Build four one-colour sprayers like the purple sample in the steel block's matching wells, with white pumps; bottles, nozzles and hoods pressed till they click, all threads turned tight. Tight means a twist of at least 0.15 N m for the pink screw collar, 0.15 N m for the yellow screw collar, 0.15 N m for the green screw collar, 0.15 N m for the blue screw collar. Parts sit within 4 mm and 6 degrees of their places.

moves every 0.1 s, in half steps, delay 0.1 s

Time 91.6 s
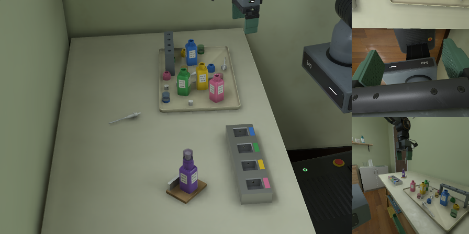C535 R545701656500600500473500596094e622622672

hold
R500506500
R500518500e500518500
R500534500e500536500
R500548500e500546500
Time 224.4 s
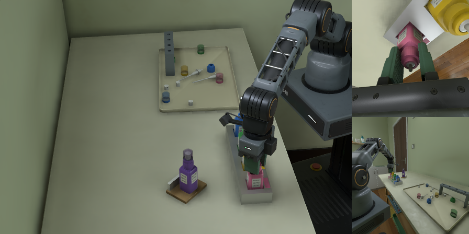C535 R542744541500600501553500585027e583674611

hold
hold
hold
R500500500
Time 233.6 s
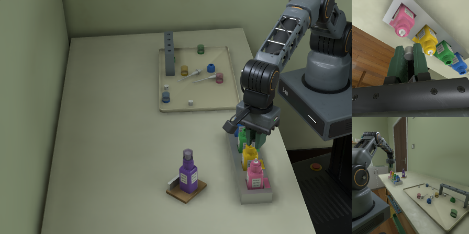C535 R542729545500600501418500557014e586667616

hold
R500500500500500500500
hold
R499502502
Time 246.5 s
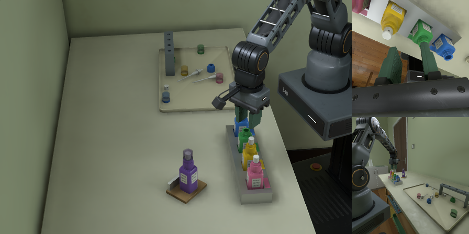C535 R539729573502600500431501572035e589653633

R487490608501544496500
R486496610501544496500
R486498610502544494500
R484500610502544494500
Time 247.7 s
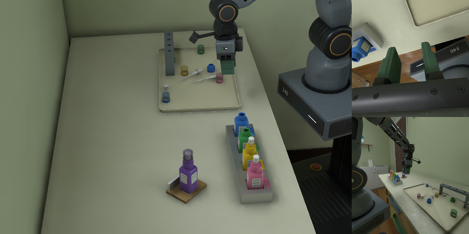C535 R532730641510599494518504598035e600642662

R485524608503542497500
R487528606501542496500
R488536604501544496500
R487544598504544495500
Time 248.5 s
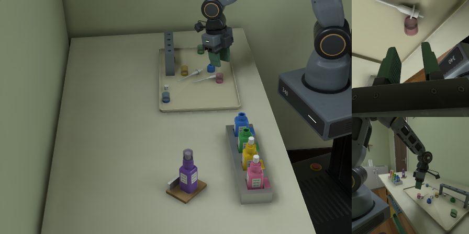C535 R529749678511599489571500570035e588645671

R505534497
hold
R500502500
hold
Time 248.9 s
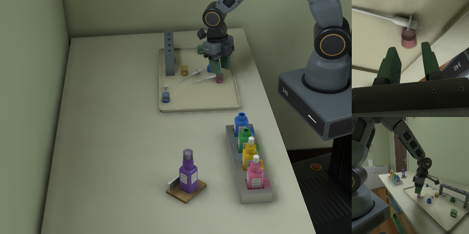C535 R529755678510599489574500568035e584647672

hold
hold
R503516497
R506534493
R507540491
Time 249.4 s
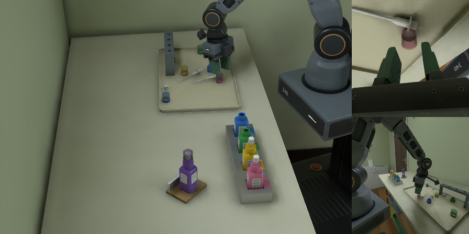C535 R530756678510599489574500568035e583647673

R504532495
R503518497
hold
R500502500
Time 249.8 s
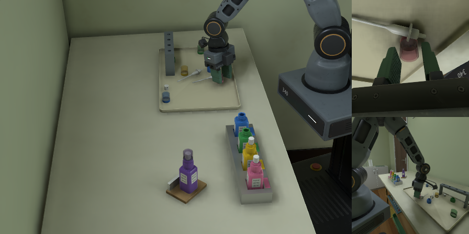C535 R530763677510599489574500568035e579649673

R499500502500500500465
hold
hold
hold
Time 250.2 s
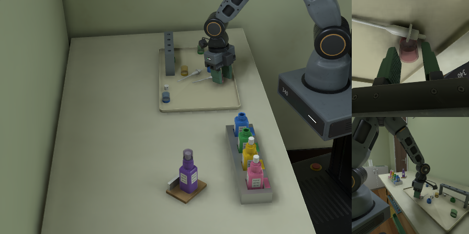C535 R531763677510599489574500568032e579649673

hold
hold
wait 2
R498474499500496500500
R497446495500488500500
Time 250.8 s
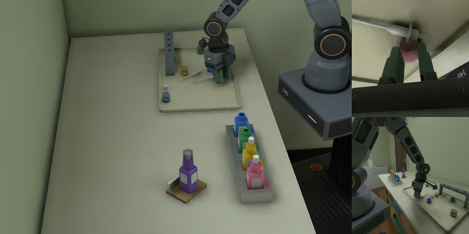C535 R531763677510599489574500568025e579649673

R501424473500476500500
R504418447500468500500
R506424425501462498500
R508434411499462498500
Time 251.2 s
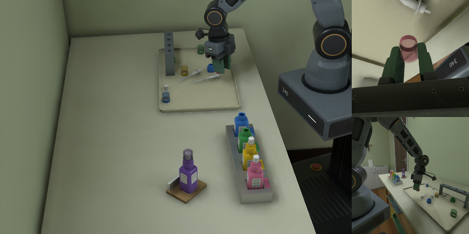C535 R531749672511599491562500578025e589645669

R510446403499460498500
R511452399498460499500
R510460395498460499500
R511466393498462499500
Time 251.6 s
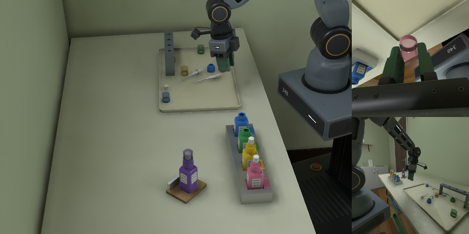C535 R532737652514599495537499593025e596643664

R511470391498462499500
R514472390498460499500
R512474389498460499500
R512476389500460500500
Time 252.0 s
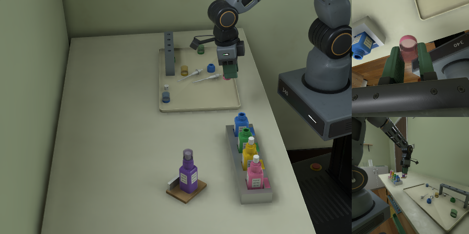C535 R534730629515599499510500600025e597643659

R512480389500462500500
R514484388499462498500
R513486387499460498500
R513486387498460499500
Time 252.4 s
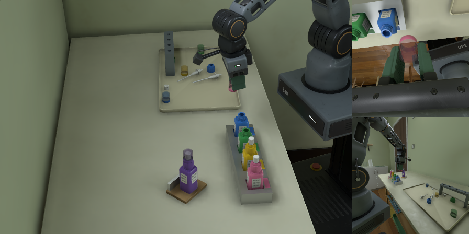C535 R537725606515599503481499598025e593645651

R513490387498460499500
R514492388498462499500
R513494387500462500500
R514496388500460500500
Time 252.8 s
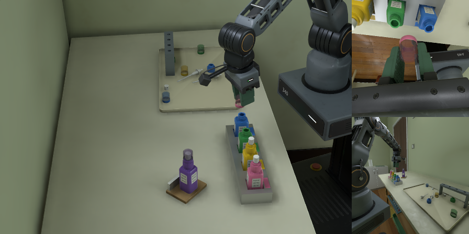C535 R539722583514599507454500589025e588651638

R513500387498460499500
R514504388498462499500
R514512390498462499500
R514520398498462499500
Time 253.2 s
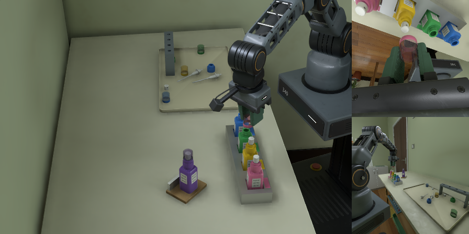C535 R541721559511599511431500572025e584662622

R510532426498470499500
R508538457500480500500
R505528483500490500500
hold
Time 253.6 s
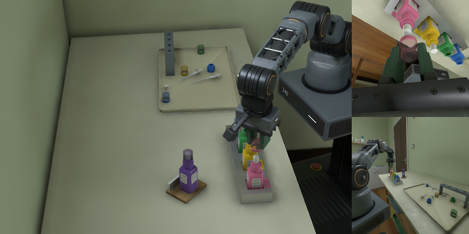C535 R543727543509599513417500555025e582677609

hold
hold
R499504502499500502500
R498508506
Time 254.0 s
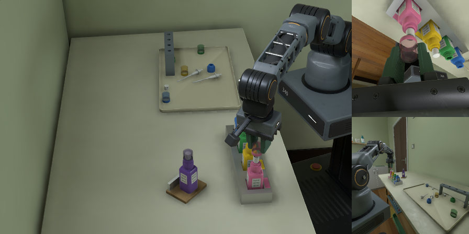C535 R544728543509599513416500554025e582678609

R500512508
R500516506
R501524502
R500530500
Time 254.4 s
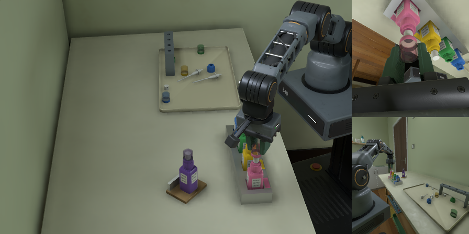C535 R544730544508599513416500554025e583676610

R500532500
R499526502
R500514500
hold
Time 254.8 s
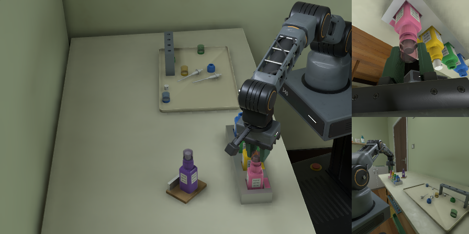C535 R544736544508599513416500554025e583676610

hold
hold
R499510502
R499520502
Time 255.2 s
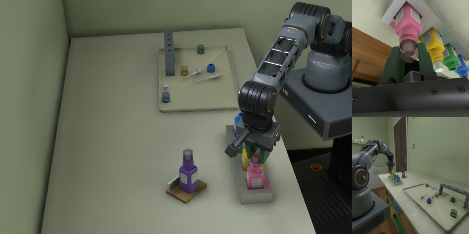C535 R544737544508599513416500554025e582677609

R499520502500500500500
hold
hold
R500508500
R500500500
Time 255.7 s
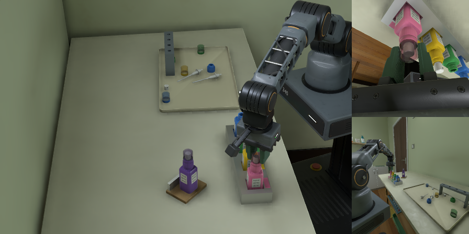C535 R544738544507599512416500554025e583676610

R500498500
hold
hold
hold
R498498499500500500512
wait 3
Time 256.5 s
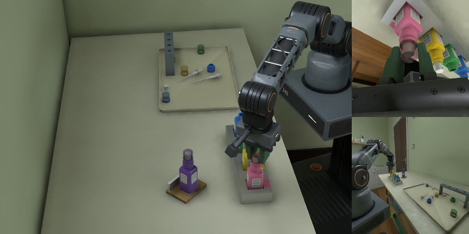C535 R544738544508599512416500554028e583676610

hold
hold
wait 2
R499474498500500500484
R496450501500502500500
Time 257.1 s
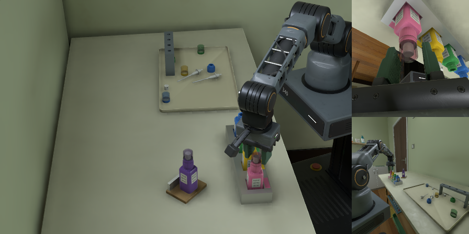C535 R544737544508599512416500554037e582676610

R491442531499506502500
R488452567499510502500
R488466596498514501500
R487482606498514501500
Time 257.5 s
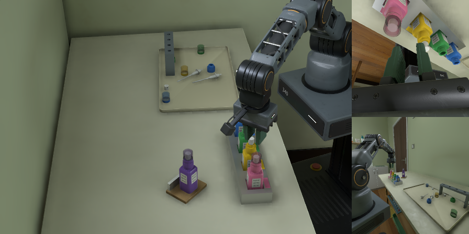C535 R542726553507599511419499558021e584669615

R489492609499514502500
R487496608499514502500
R486500610499514502500
R488502611499514502500
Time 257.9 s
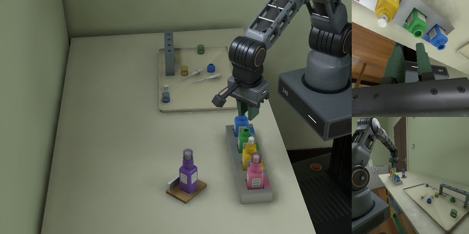C535 R540725576507599509425499566021e588654632

R488504611499514502500
R489506609499514502500
R487508608499514502500
R489510609499514502500
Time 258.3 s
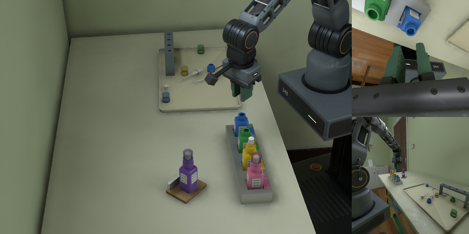C535 R538726599506600507433499574021e593646646

R488512611499514502500
R486514610499514502500
R487516608499514504500
R487516608499514504500
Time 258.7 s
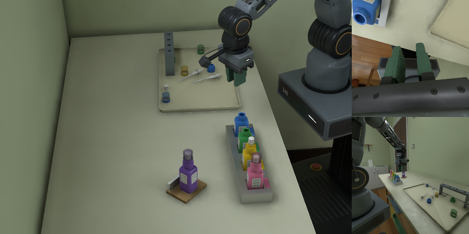C535 R536729622505600505441499580021e599643657

R489518609499512502500
R487520608499512502500
R487524608499514502500
R487526608499514502500
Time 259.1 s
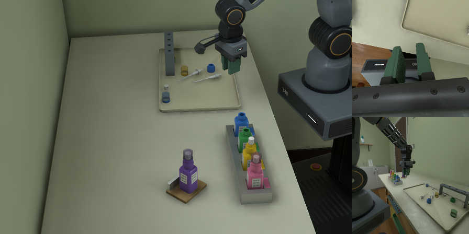C535 R534733645504600503449500586021e603641663

R487532606499514502500
R488536604499514502500
R488540603499514502500
R489548601501514502500
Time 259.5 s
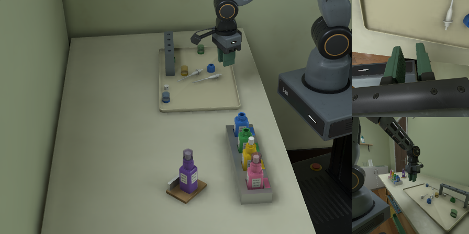C535 R532740667503600501458500591021e601642666

R489560590501514502500
R489568576499512502500
R493566548499510502500
R496558524501508502500
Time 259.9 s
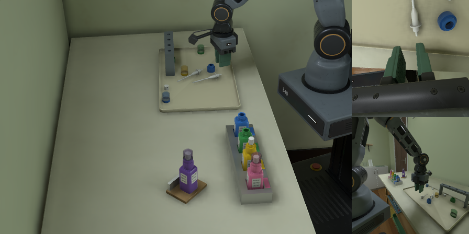C535 R531752685502600500467501594021e592644671

R498534508501504502500
R498512501
hold
hold
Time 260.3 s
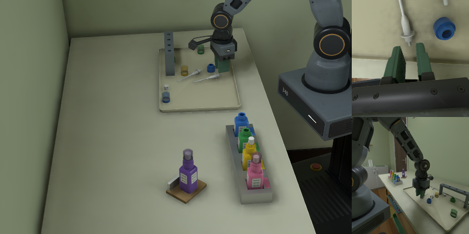C535 R531758686500600500469500595021e586646673

R499516502500498500500
R501532502500496500500
R500536500
R500530500
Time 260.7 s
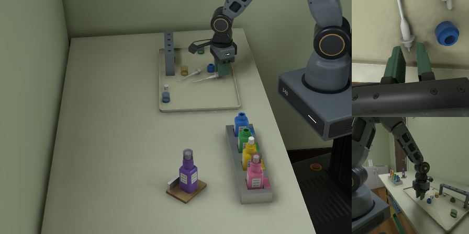C535 R531763686501600500468500595021e584647674

R500518500
hold
hold
R500498500500500500479
hold
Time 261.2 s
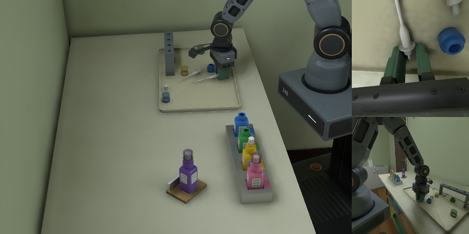C535 R531766686500600500468500595021e581649675

R500500500
hold
hold
hold
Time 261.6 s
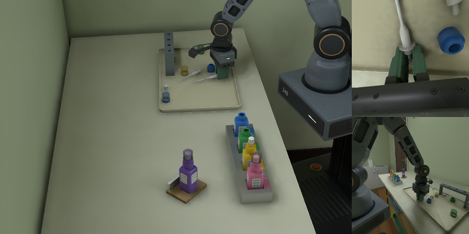C535 R531766686500600500468500595011e581649674

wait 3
R500474500504494501500
R502446499512486501500
R506422485525474501500
R510410472537462502500
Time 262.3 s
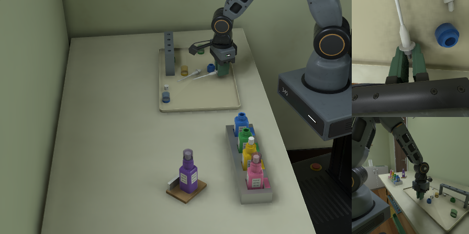C535 R531760686500600504463496593010e585646673

R515408454543456502500
R521416439543456502500
R520428427543454502500
R522436419543454502500
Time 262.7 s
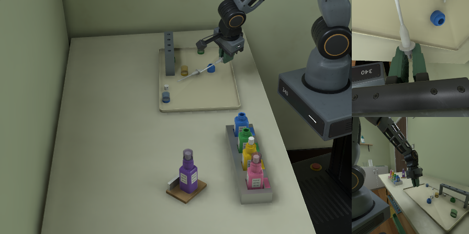C535 R534742677494595531438472573010e603641666

R524442413543454502500
R527448410543454502500
R526454406543454502500
R525458403543456502500
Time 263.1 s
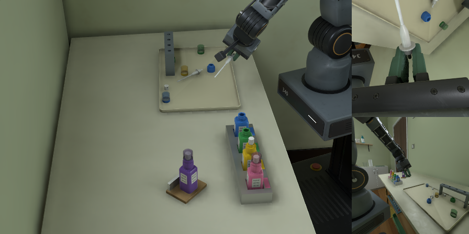C535 R539729660478581555420453537010e611640665

R525462401544456500500
R526466399544454500500
R524470397543454502500
R523470394543454502500
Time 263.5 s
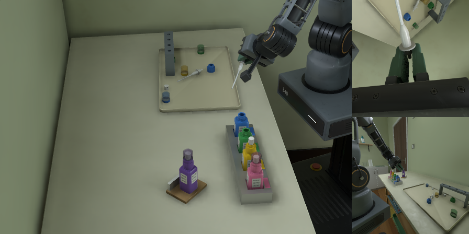C535 R544720639457561567415448493010e609641659

R524474392543454502500
R524476390543454502500
R522478390545454502500
R522480390546454500500
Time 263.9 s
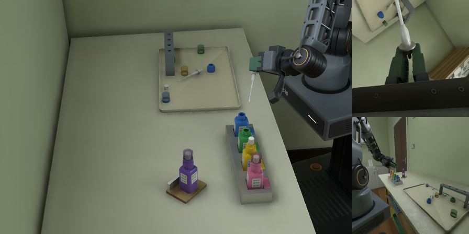C535 R548714617434540564425456450010e607643647

R521482387544454500500
R517484384543454502500
R511488385543456502500
R503494393541458501500
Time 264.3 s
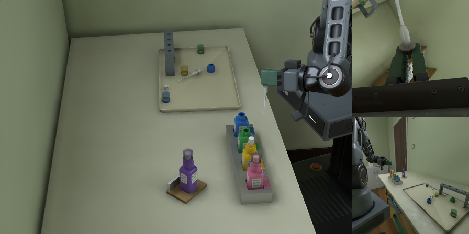C535 R552709593415521548448477418010e609648634

R486500422535464501500
R473506455525474501500
R476506481513486499500
hold
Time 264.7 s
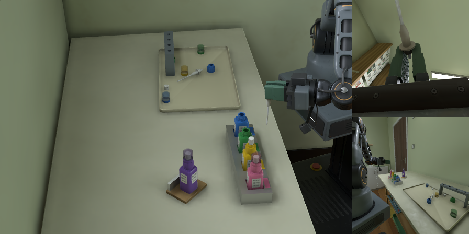C535 R550709576405511530470498405010e609652627

hold
hold
R481504507
R464506517
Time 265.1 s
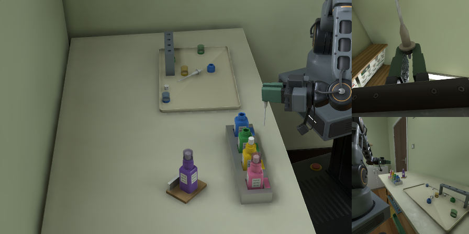C535 R548709576404511528472500404010e608652627

R454508523499500502500
R459510522
R469514516
R478522511
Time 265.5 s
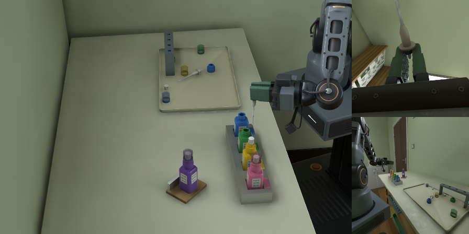C535 R540711580404510528472500404010e605651628

R491528504
R498536501
R500552500
R500568500
